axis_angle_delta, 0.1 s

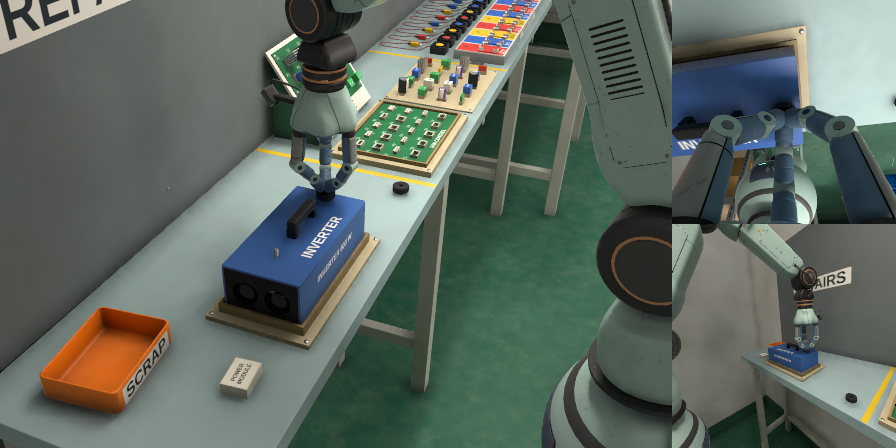R 407 -112 108, 0 0 -100, -62 -78 0, 0, tips 0 -6 144, 6 4 144, -6 3 144. Base. Camera 48 700 613, 32 -77 -54, -92 -39 0

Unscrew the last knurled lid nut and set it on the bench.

position: -0.2 0.0 -0.8; rotation: 0.00 0.02 1.00 29.9; thumb: 0.0 0.9 -0.4; index: -1.1 -0.7 -0.7; middle: 1.2 -0.7 -0.7
base: 0.0 0.0 0.0
